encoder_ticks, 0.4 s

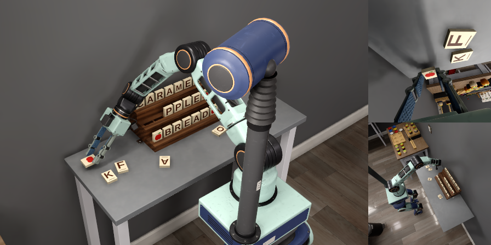R joints 0 54 14 87 46 43 60, 588 279 46, 2 66 -75, -100 -2 -4, 39. Torso joints 383. Base. Camera -667 789 1245, 63 -47 -62, -59 -80 0
2048,2657,2208,3034,2574,2541,2736,39,383,0,0,2048

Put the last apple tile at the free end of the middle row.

2125,2491,2269,3225,2543,2357,2444,30,383,0,0,2048
